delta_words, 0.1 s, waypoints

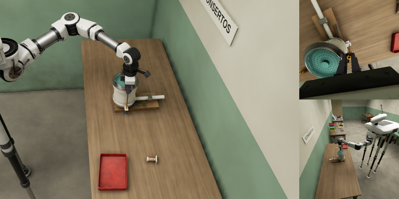R 16 992 974, 0 100 1, 9 1 -100, 13. Base. Camera 1200, 9 73 68, 99 -13 0

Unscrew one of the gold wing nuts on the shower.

R up 1 near 1 ccw 6 open 14 B500500500
